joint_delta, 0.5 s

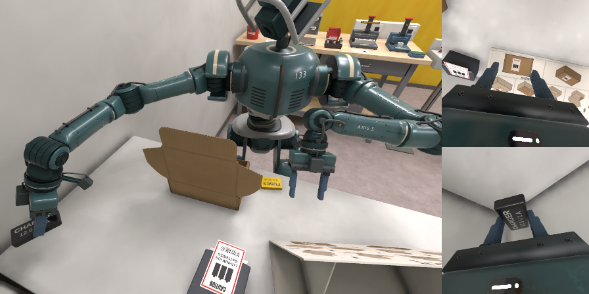R joints 81 62 -72 59 61 -73 44, 582 -611 132, 35 -36 -86, 72 69 1, 49. L joints 87 33 -85 127 60 -96 92, 422 79 135, 50 0 -87, -1 100 -1, 68. Torso joints 381. Base. Camera 805 -122 628, -75 -8 -66, -11 99 0

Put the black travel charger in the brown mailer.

R500507500513499498506485 L501502501506500498503500 B476512480
